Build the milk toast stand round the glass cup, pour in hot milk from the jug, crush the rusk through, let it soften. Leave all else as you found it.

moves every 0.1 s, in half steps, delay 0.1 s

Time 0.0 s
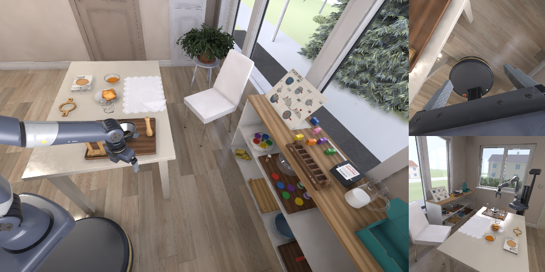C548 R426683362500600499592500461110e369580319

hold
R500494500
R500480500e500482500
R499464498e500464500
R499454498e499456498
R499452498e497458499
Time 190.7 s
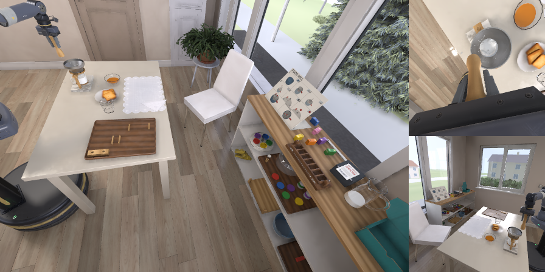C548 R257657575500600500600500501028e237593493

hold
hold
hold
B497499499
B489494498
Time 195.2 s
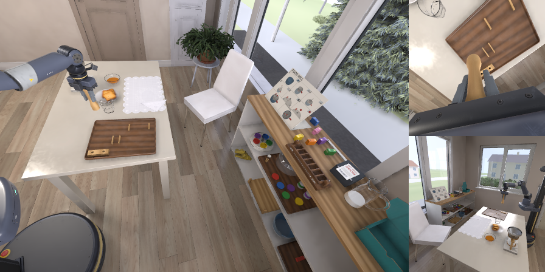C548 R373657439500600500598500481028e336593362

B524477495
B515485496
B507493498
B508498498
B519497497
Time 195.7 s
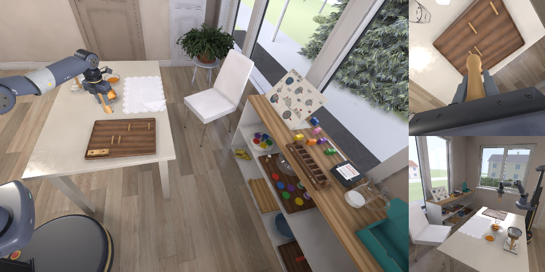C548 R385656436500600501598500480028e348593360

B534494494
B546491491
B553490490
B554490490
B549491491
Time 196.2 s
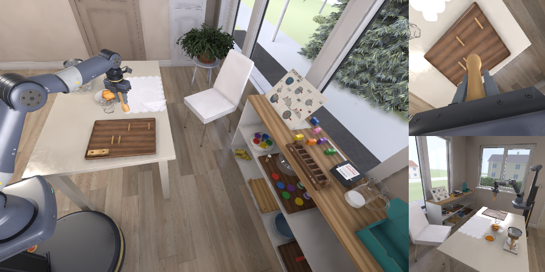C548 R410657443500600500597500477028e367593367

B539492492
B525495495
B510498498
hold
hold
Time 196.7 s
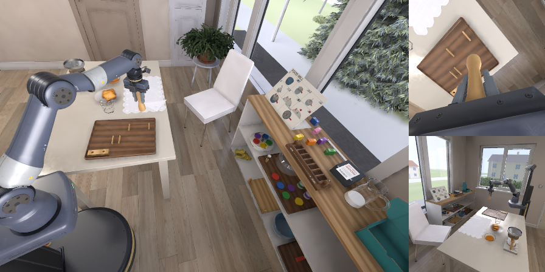C548 R427657446500600500597500475028e386593372

hold
hold
hold
hold
hold
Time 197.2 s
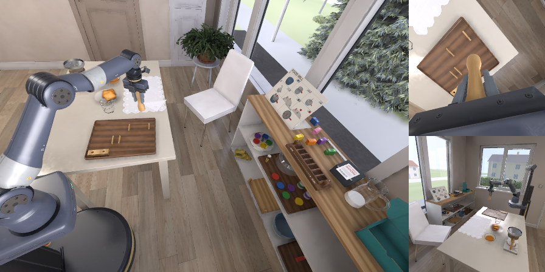C548 R427657446500600500597500475028e386593372

hold
hold
hold
hold
R503514501497500499500
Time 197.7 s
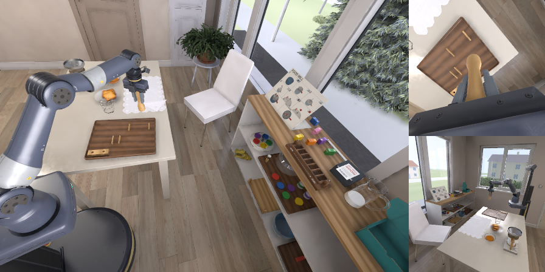C548 R427657446500600500597500475028e386593372

R505534504496500500500
R505556509494500501500
R507570510493500499500
R508586511493500499500
R507592510495500498500
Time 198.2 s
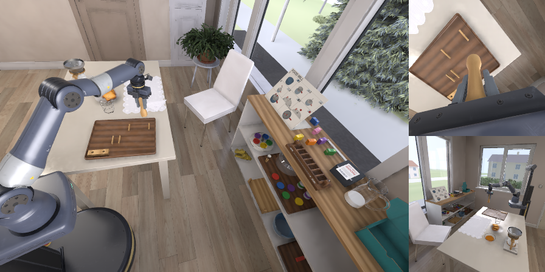C548 R429674449500600494597498475028e389603379

R506592506495500498500
R502594504495500498500
R501590502496500500500
R500582500496500500500
R501570497
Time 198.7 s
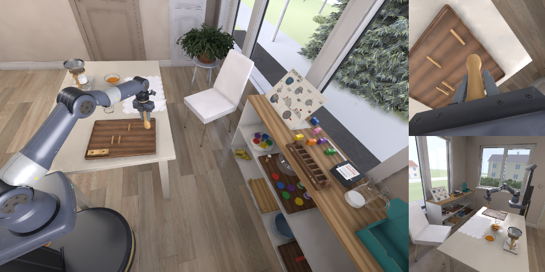C548 R429697451500599489597497475028e391614385

R499554498497500499500
R499540498
R499532498
R500518496
hold
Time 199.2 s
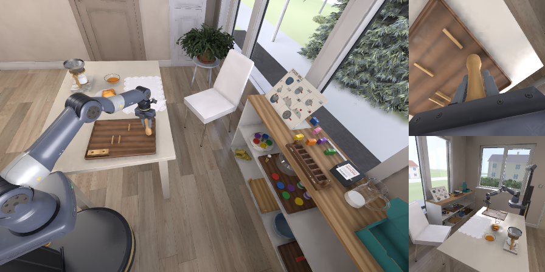C548 R430710451501599487597496475028e392623388

R499496498
hold
hold
hold
hold
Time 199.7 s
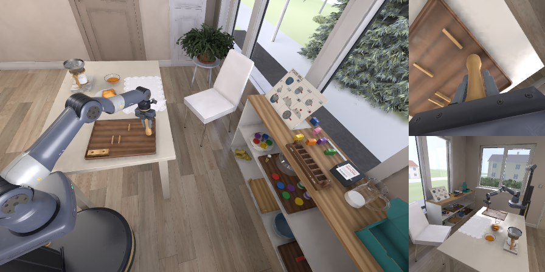C548 R430711451501599487597496475028e392623388

hold
R499498498
R499502498
R499506498
R499506498
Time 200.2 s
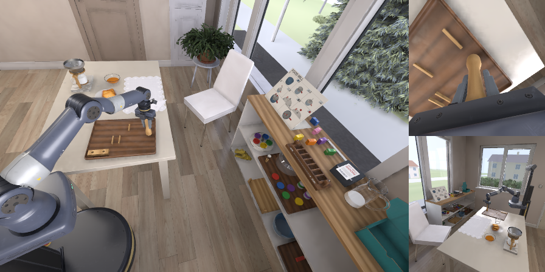C548 R430711451501599487597496475028e392624388

R499506498
R498508496
R500508496
R499498498
hold
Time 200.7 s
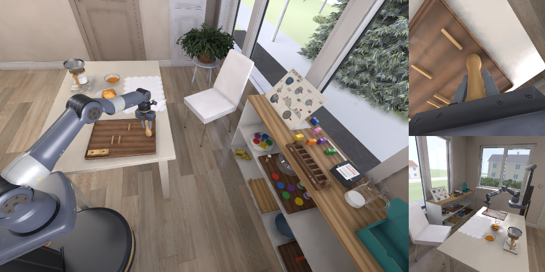C548 R430713451501599487597496475028e393624388

hold
hold
hold
hold
hold
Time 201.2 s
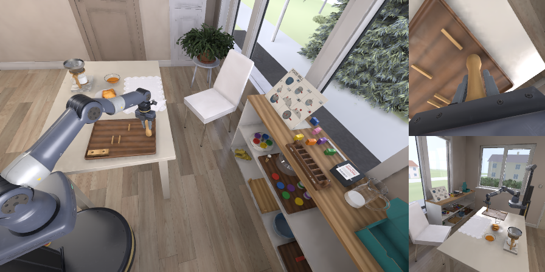C548 R429713451501599487597496475028e392625388

hold
hold
hold
hold
hold
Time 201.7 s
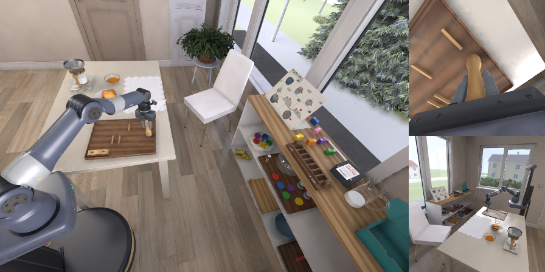C548 R429713451501599487597496475028e392625388

hold
hold
R501498497500500500526
hold
hold
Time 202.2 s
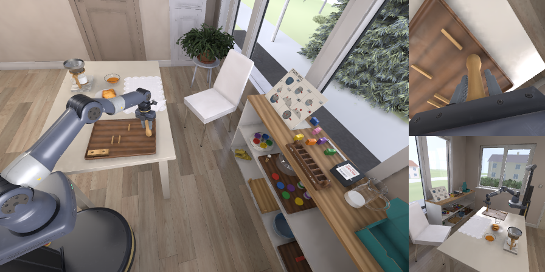C548 R430713451501599487597496475043e393625388

hold
hold
hold
R498488496
R498468496
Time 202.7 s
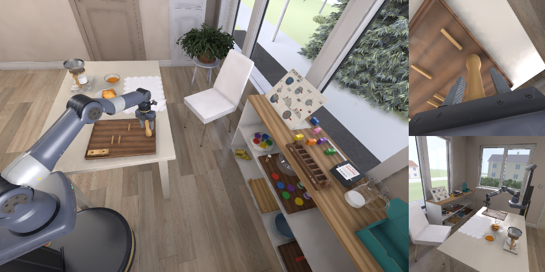C548 R430713451501599487597496475054e393625388

R499452498
R499442498
R499438498
R499436498
R501436497
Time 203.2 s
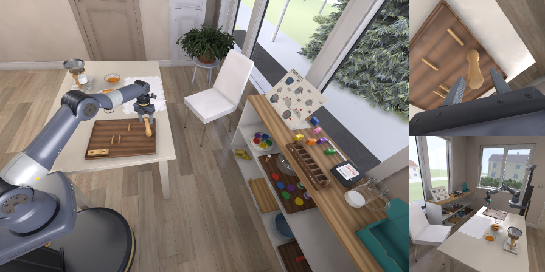C548 R429697451501599487597496475054e391617386

R500434496503502501500
R497434486503506501500
R493436470504512500500
R489442449506516499500
R485448426506516499500
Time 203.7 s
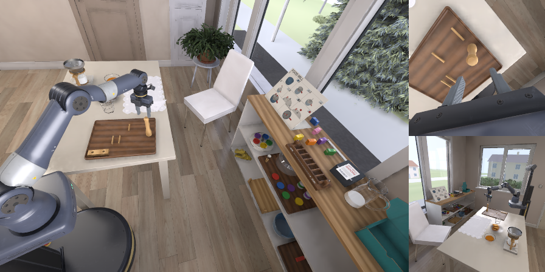C548 R428680445500600491594497467054e389602378

R482458412504516500500
R479470407504516500500
R477480403504516500500
R478486400506518499500
R479490407506516499500
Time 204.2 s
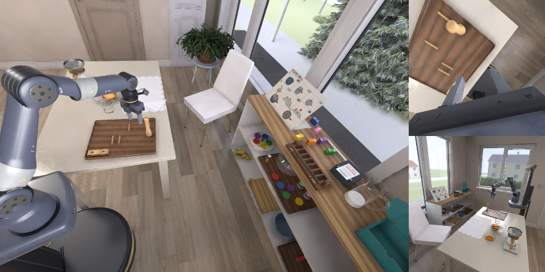C548 R423673420500600496588498453054e382579357

R481494415504516500500
R485498433503514501500
R491500455503512501500
R496500475503508501500
hold
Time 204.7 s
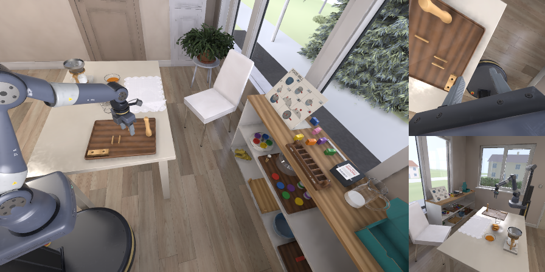C548 R420673405500600500582500443054e377572346

hold
hold
hold
hold
hold
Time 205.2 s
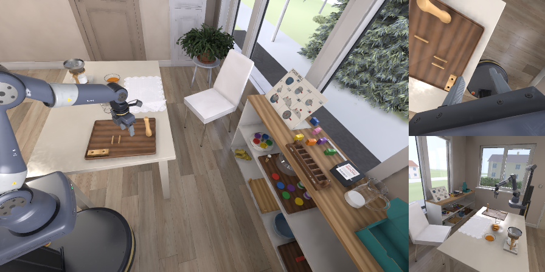C548 R420673405500600500582500442054e377571345

hold
hold
hold
hold
hold
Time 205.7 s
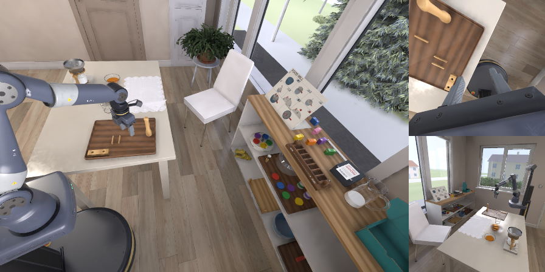C548 R420673405500600500582500442054e377572345

hold
hold
hold
hold
hold
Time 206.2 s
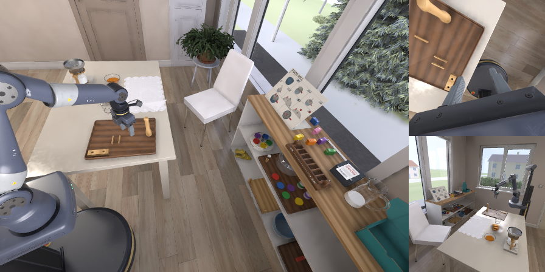C548 R420673405500600500582500442054e377572345

hold
hold
hold
hold
hold
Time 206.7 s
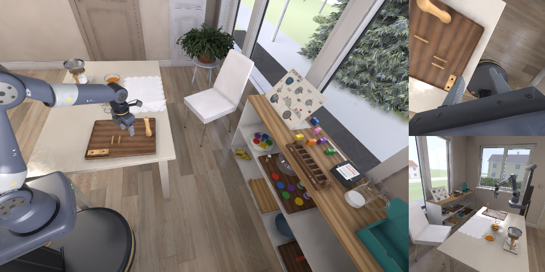C548 R420673405500600500582500442054e377572345

hold
hold
hold
hold
hold
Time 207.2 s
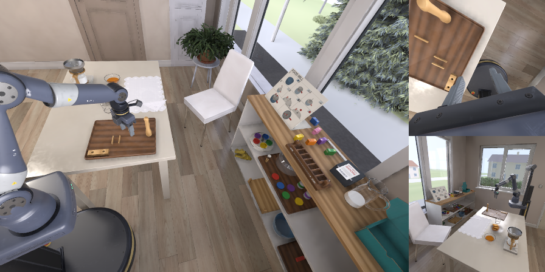C548 R420673405500600500582500442054e377572345

hold
hold
hold
hold
hold
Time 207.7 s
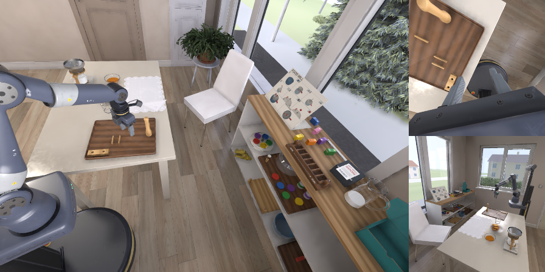C548 R420673405500600500582500442054e377572345

hold
hold
hold
hold
hold
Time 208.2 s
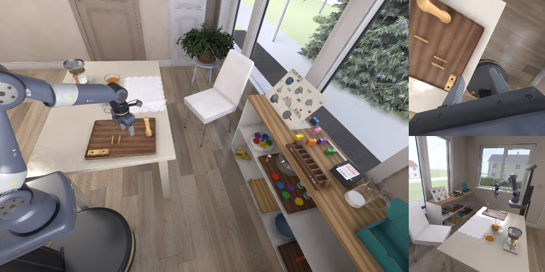C548 R420673405500600500582500442054e377572345

hold
hold
hold
hold
hold
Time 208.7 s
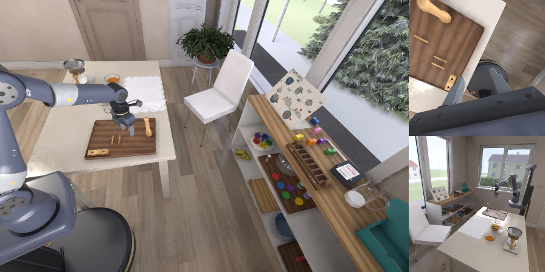C548 R420673405500600500582500442054e377572345

hold
hold
hold
hold
hold
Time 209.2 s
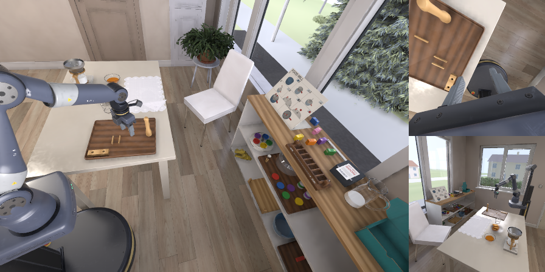C548 R420673405500600500582500442054e377572345

hold
hold
hold
hold
hold
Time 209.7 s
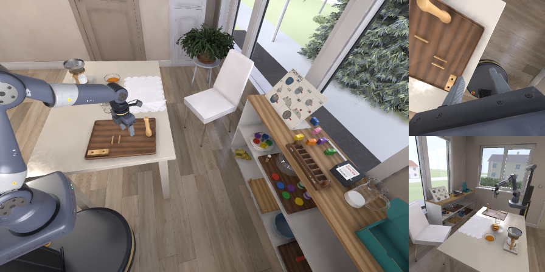C548 R420673405500600500582500442054e377572345

hold
hold
hold
hold
hold
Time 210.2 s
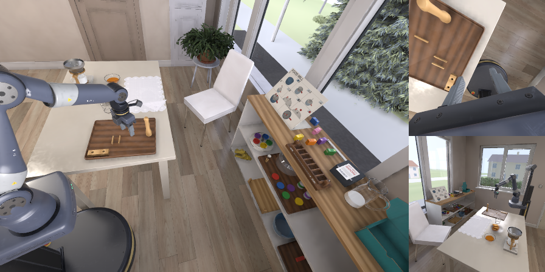C548 R420673405500600500582500442054e377572345

hold
hold
hold
hold
hold
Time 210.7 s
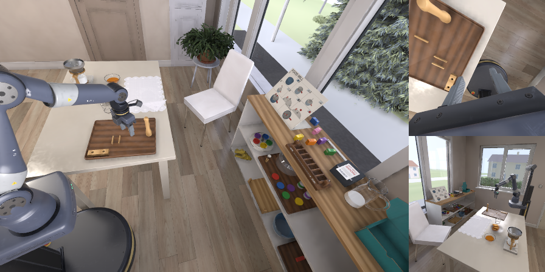C548 R420673405500600500582500442054e377572345

hold
hold
hold
hold
hold
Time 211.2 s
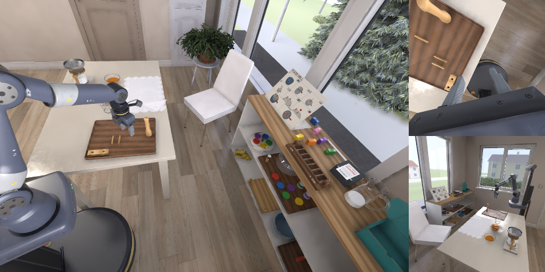C548 R420673405500600500582500442054e377572345

hold
hold
hold
hold
hold
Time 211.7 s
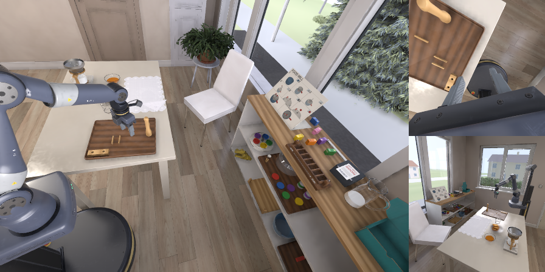C548 R420673405500600500582500442054e377572345

hold
hold
hold
hold
hold
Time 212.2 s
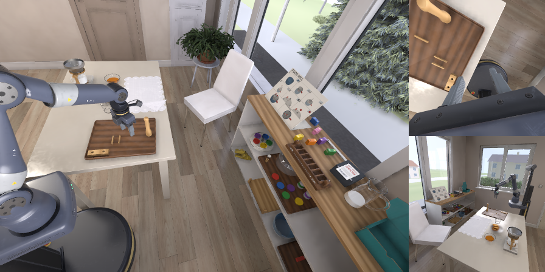C548 R420673405500600500582500442054e377572345

hold
hold
hold
hold
hold
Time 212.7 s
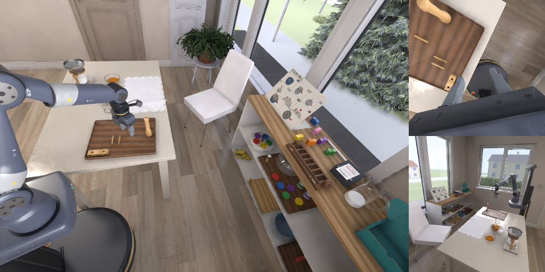C548 R420673405500600500582500442054e377572345

hold
hold
hold
hold
hold
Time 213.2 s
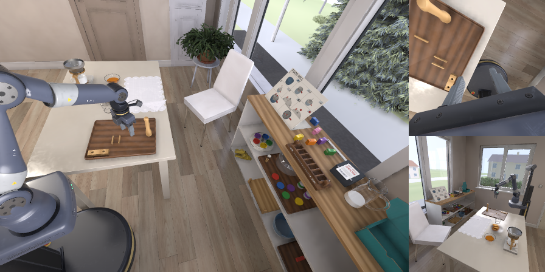C548 R420673405500600500582500442054e377572345

hold
hold
hold
hold
hold
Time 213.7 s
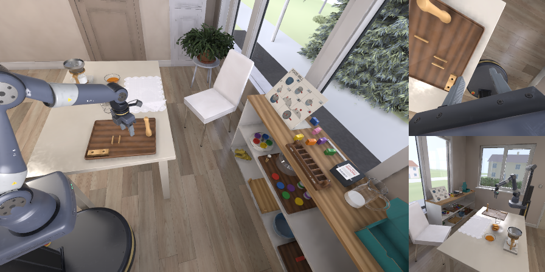C548 R420673405500600500582500442054e377572345

hold
hold
hold
hold
hold
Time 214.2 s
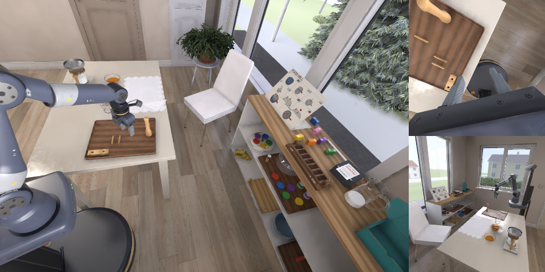C548 R420673405500600500582500442054e377572345

hold
hold
hold
hold
hold
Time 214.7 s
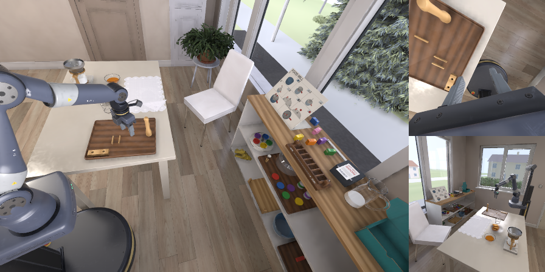C548 R420673405500600500582500442054e377572345

hold
hold
hold
hold
hold
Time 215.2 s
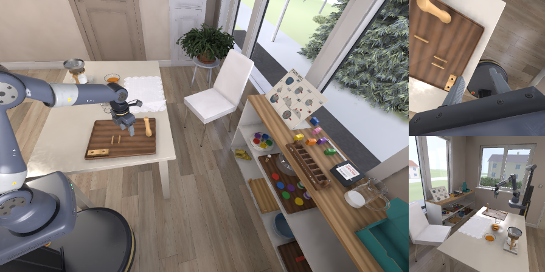C548 R420673405500600500582500442054e377572345

hold
hold
hold
hold
hold
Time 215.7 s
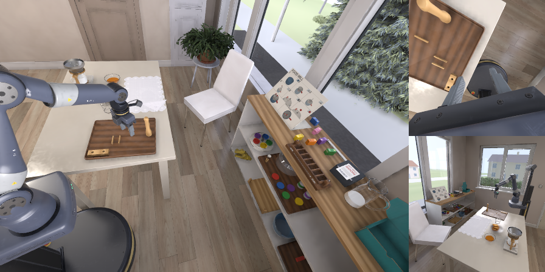C548 R420673405500600500582500442054e377572345

hold
hold
hold
hold
hold
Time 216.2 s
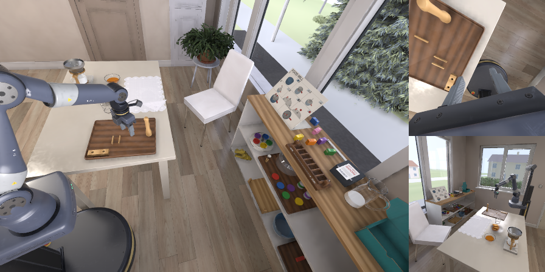C548 R420673405500600500582500442054e377572345

hold
hold
hold
hold
hold
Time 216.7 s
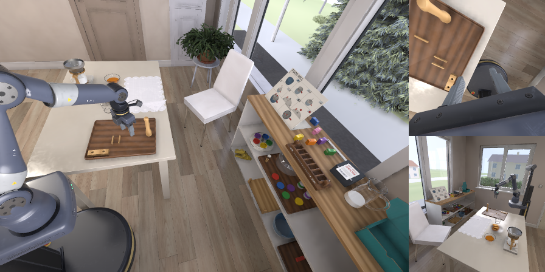C548 R420673405500600500582500442054e377572345

hold
hold
hold
hold
hold
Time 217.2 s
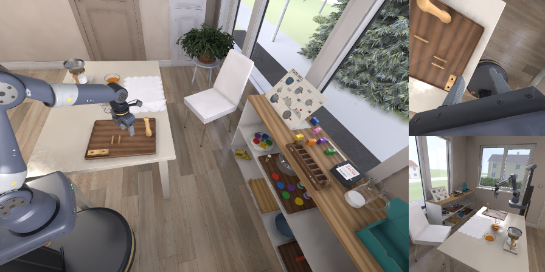C548 R420673405500600500582500442054e377572345

hold
hold
hold
hold
hold
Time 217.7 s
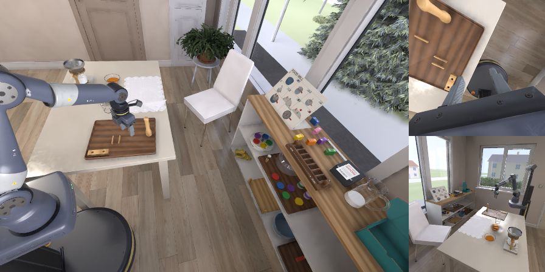C548 R420673405500600500582500442054e377572345

hold
hold
hold
hold
hold
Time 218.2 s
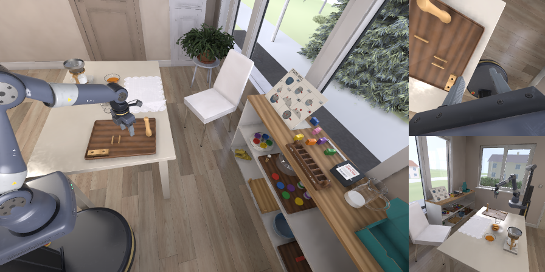C548 R420673405500600500582500442054e377572345

hold
hold
hold
hold
hold
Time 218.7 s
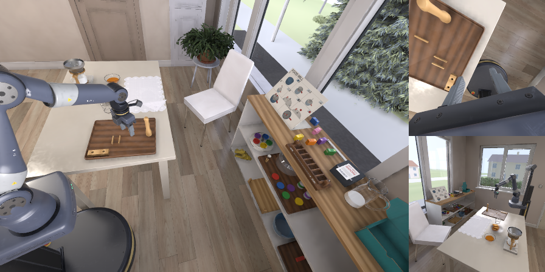C548 R420673405500600500582500442054e377572345

hold
hold
hold
hold
hold
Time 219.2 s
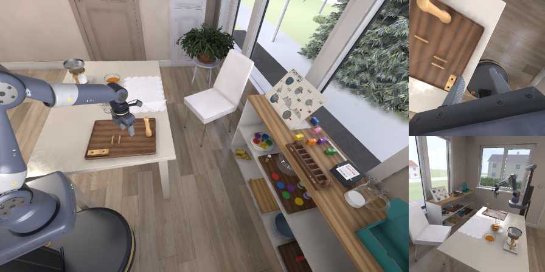C548 R420673405500600500582500442054e377572345

hold
hold
hold
hold
hold
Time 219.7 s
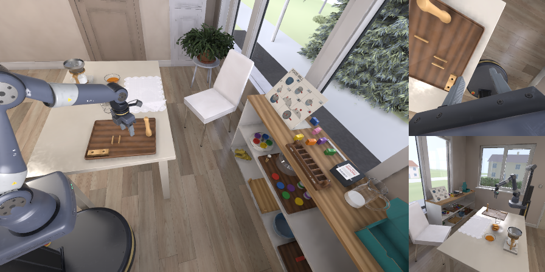C548 R420673405500600500582500442054e377572345

hold
hold
hold
hold
hold
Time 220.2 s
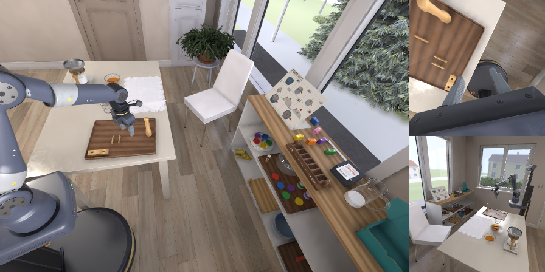C548 R420673405500600500582500442054e377572345

hold
hold
hold
hold
